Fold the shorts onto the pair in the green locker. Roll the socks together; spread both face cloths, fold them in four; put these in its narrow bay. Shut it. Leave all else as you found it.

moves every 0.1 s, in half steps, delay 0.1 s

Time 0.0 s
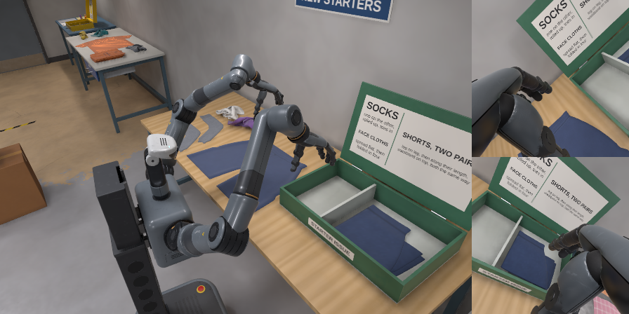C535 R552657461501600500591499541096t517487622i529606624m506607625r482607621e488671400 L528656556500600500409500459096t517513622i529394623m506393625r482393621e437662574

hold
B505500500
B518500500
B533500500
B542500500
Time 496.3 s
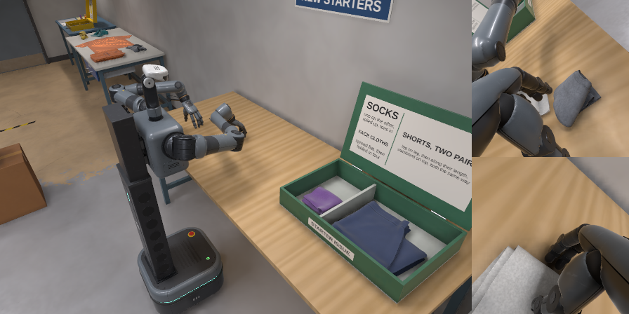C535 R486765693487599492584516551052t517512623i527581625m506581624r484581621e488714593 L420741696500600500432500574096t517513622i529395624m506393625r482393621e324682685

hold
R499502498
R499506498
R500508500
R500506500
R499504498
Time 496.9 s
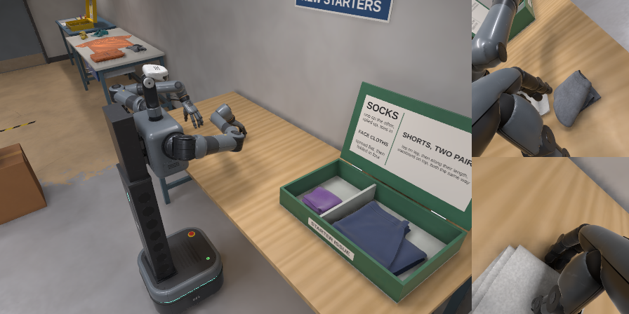C535 R486766693487599492584516551052t517513623i527581625m506581624r484581621e488715593 L420741696500600500432500574096t517513622i529395624m506393625r482393621e324682685

R499504498
hold
R500506500
hold
R499506498
Rt499500500
Rt500502500i500499500r500495500
R500506500498500501500t500508500i500496500m500498500r501494500
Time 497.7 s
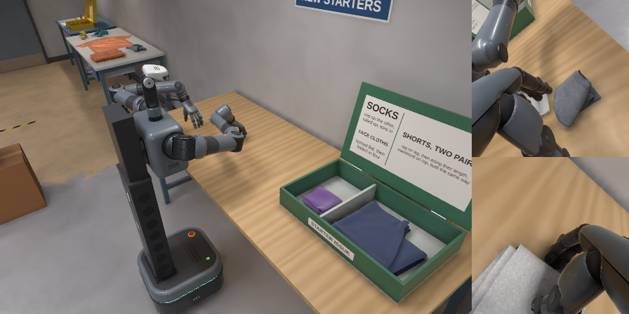C535 R486767693487599493584515551052t517513623i527581625m506581624r484581621e488715593 L420741696500600500432500574096t517513622i529395624m506393625r482393621e324682685

R500506500498500504500t501519498i499490499m500495499
R500506500497500505500t502532493i499483498m500491499
R502506499497500505500t503531491i499483497m500490498r500497500
R502506499497500505500t504534486i498480494m500487497r501494500
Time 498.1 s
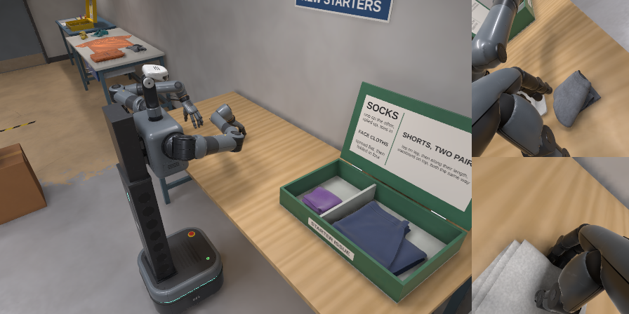C535 R485767693484598491584518551023t517532621i525568623m506574623r485575621e487715593 L420741696500600500432500574096t517513622i529395624m506393625r482393621e324682685

R501506502495500507500i499483495m500488498r501492500
R501506502495500507500t502520492i499486496r501493500
R501506502495500507500t503523490i499483495m500490498r501494500
R500506500497500505500m500490497r500495500
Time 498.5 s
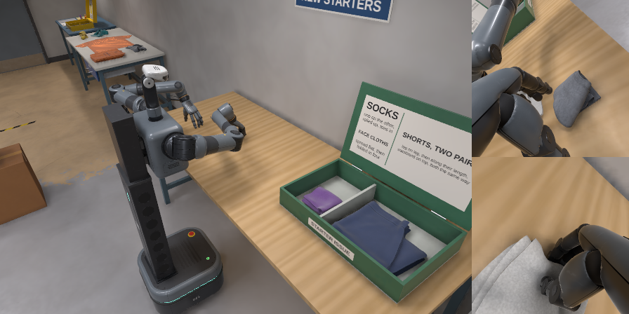C535 R486767693480597488583523551009t518540619i525565623m506567623r486567621e486714595 L420741696500600500432500574096t517513622i529395624m506393625r482393621e324682685

Rt503526487i498480493m500489496r500496500
R500506500498500501500i498479493m500488497r500496500
Rt503527486
Ri498479492m500488496
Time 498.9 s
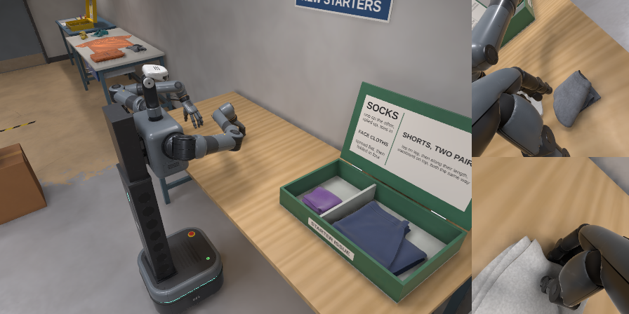C535 R486767693478597487583525550008t518540620i525564624m506566624r486563622e486714595 L420741696500600500432500574096t517513622i529395624m506393625r482393621e324682685

Rt504529485i498478491m500488495r500497499
R499506498
Rm500487496
Rm500487495
Ri498477491r500498500
Rt504529484
